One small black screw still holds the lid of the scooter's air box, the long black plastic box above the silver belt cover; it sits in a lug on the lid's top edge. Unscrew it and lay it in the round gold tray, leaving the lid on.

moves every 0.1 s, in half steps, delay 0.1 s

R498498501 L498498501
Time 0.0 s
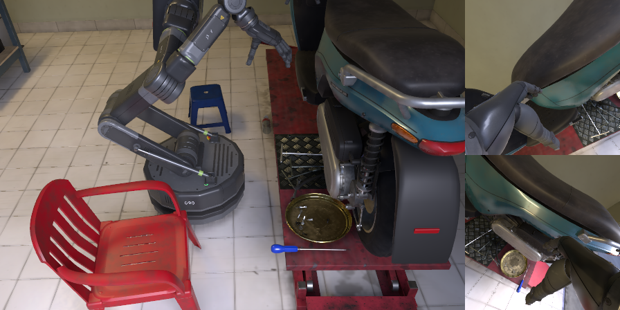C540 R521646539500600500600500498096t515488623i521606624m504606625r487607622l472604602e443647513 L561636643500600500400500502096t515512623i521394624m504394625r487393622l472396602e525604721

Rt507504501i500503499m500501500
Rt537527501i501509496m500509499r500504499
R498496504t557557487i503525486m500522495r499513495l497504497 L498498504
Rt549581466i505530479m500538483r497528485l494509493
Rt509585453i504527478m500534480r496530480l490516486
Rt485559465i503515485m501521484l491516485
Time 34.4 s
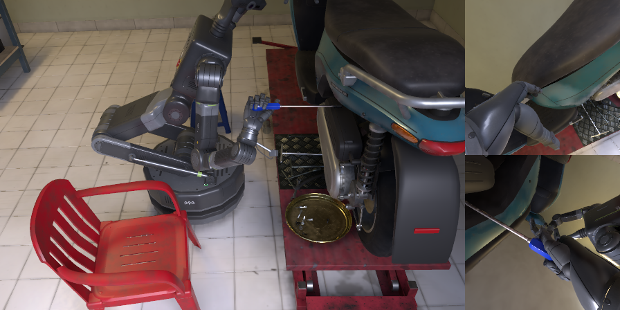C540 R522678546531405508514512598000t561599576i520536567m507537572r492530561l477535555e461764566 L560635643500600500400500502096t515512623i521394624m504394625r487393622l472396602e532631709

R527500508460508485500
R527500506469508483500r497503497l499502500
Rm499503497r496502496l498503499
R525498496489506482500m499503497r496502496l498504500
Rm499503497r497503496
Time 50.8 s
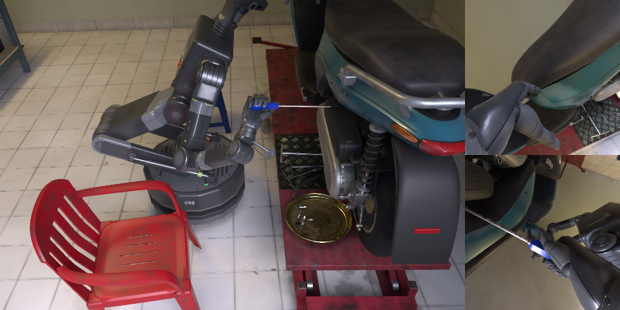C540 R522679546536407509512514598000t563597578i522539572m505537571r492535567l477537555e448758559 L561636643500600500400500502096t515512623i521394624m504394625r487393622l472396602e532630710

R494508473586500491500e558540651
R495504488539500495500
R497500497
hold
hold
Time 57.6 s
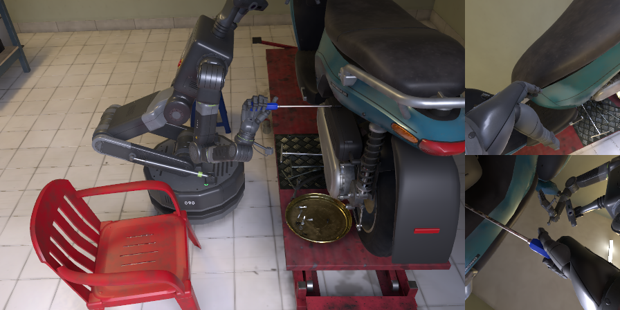C540 R520680538534413464511465593000t563597577i523540573m506538572r491535567l476539552e457768583 L561636643500600500400500502096t515512623i521394624m504394625r487393622l472396602e532630709

R507496501
R510496504493500499500
R507490517459500504500
R505484531421500507500l501498503e496472384
R505486539397500507500l501498504
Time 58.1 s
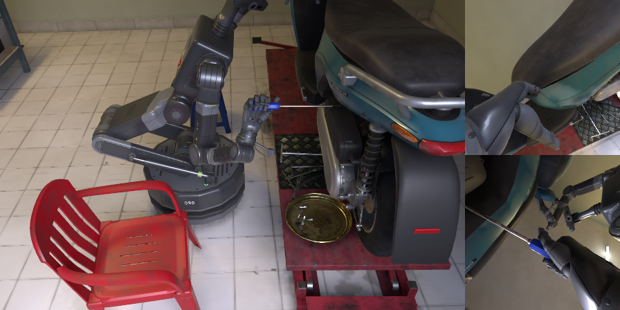C540 R522679540535409478512481597000t564597577i523540573m506538572r491535567l476539552e457767579 L561636643500600500400500502096t515512623i521394624m504394625r487393622l472396602e532630709

R505492542391500508500l500498505
R505500545390500509500i501502496l500499504
R505504545390500509500e495416370
R504514541387500509500l500501498e502412384
R505520537390500509500e487400395
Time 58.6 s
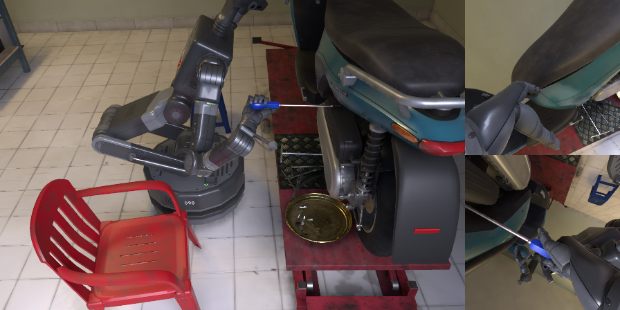C540 R522680553537427557511565575000t563597577i524540573m506538572r491535566l476535558e457752545 L561636643500600500400500502096t515512623i521394624m504394625r487393622l472396602e532631710

R505528531390500509500l500502496e465382404
R503532527390500509500l500502496e460374416
R502536518387498509500l500502496e466374430
R502538513389498511500l500503496e476378443
R502538504389500511500e482382454
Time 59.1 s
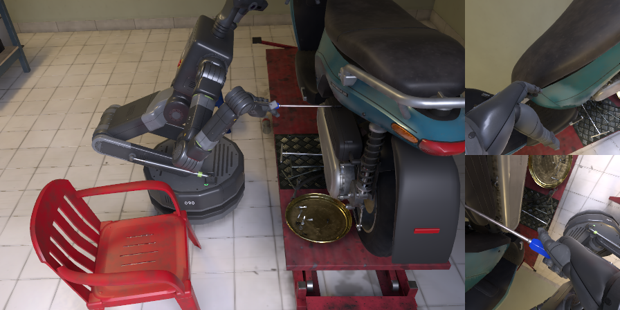C540 R522691560538502592509599494000t563597577i524540573m506538572r491535566l476537553e452726524 L561636643500600500400500502096t515512623i521394624m504394625r487393622l472396602e532631710

R501540499390500509500i501502496l500502499e495394463
R499538489390498509500e514402469
R499532483396498509500e530418473
R501520487430500507500e527446481
hold
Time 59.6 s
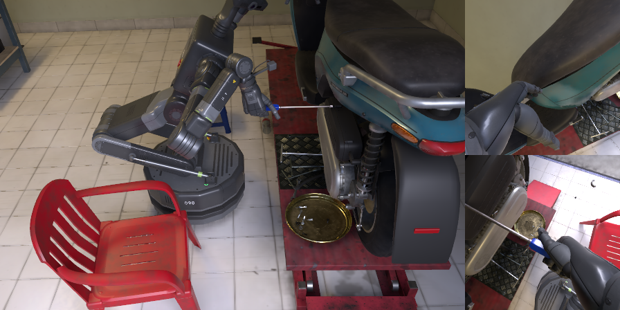C540 R522703557537573557507559420000t563597577i524540573m506538572r491535566l476539552e452702515 L561636643500600500400500502096t515512623i521394624m504394625r487393622l472396602e532631710

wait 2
R501496501
R499496501
R490496502
R488490508524498500500e467506510
R490474518569498495500e436516526
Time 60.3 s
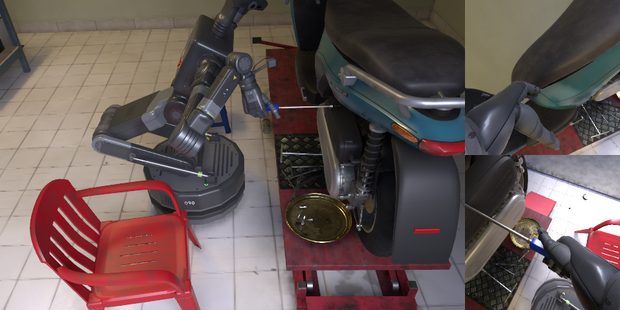C540 R522704556537577552507553416000t563597577i524540573m506538572r491535566l476539552e453700514 L561636643500600500400500502096t515512623i521394624m504394625r487393622l472396602e532630710

R495460520606500490500
R498450514621502487500
R499448504624500487500
R498448496625500489500e463570542
R496450486625500489500
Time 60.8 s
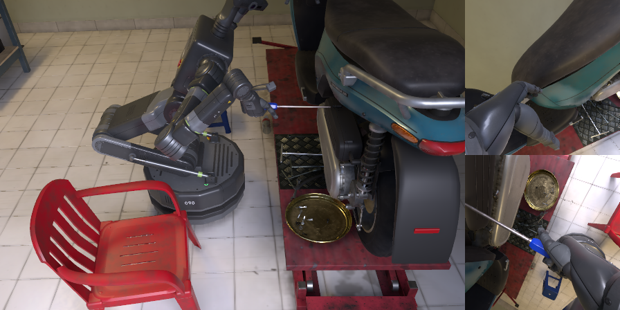C540 R521693561538516591508597479000t563597577i524540573m506538572r491535566l476539552e439709521 L561636643500600500400500502096t515512623i521394624m504394625r487393622l472396602e532630710

R497454476627500487500e482586551
R495462466624502487500e508622566
R494470462621502487500e543662590
R493478459624500487500e578688626
R495488458624498487500l500498503e603680661
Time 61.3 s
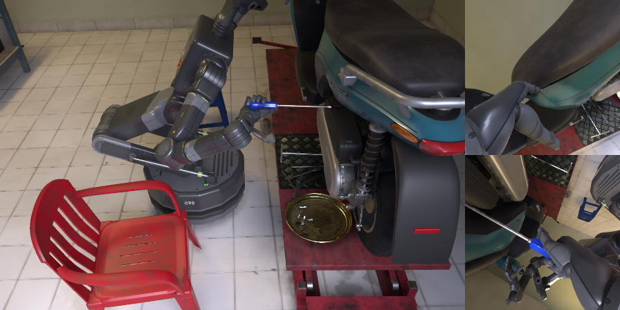C540 R520680553538428558511566574000t563597577i524540573m506538572r491535566l476539552e437735536 L561636643500600500400500502096t515512623i521394624m504394625r487393622l472396602e532630710

R496498456624498487500l500498505e610652692
R495506458622498486500l500499506e601610705
R494510465599500489500i501502496r499502495l500500506e572564669
R495508482555500493500l501500503e538528596
R497502495517500499500l501501499e512506529
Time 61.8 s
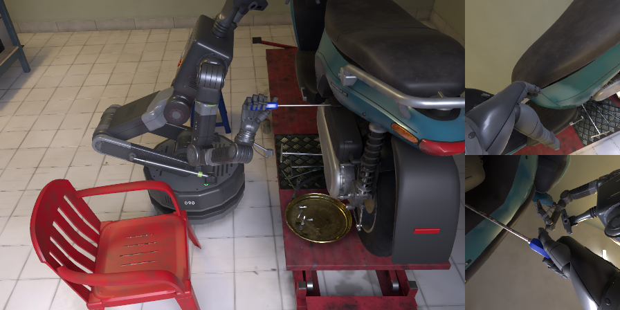C540 R520679539534411470511473596000t563597577i524540573m506538572r491535566l476536558e456767579 L561636643500600500400500502096t515512623i521394624m504394625r487393622l472396602e532630710

R497498500
hold
Rl499501495
R499498499l499501493
R497500495
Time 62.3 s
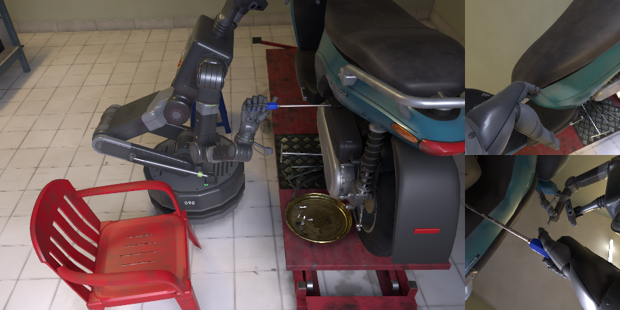C540 R520680538535413464511465593000t563597577i524540573m506538572r490535566l476536557e457768583 L561636643500600500400500502096t515512623i521394624m504394625r487393622l472396602e532630709

R497500495i501502496r499502495l500502495
R499498499l501501499
R501496501l501500503
R504496501
R507498501
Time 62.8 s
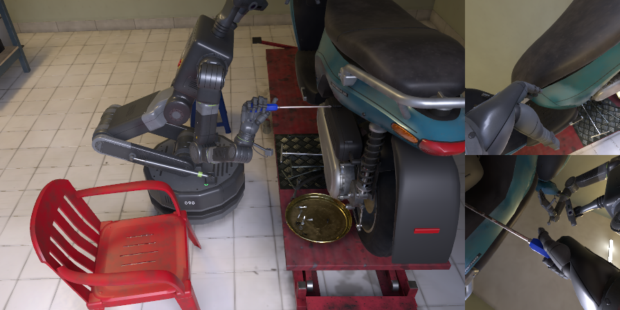C540 R520680537535413464511466593000t563597577i525540573m506538572r490535566l476538551e457768582 L561636643500600500400500502096t515512623i521394624m504394625r487393622l472396602e532630709

R509496502493500499500
R508490515460500502500
R505482531422500506500l500500502
R505484539396502509500l499499503e491452350
R505488542390500509500l499499504e496438349
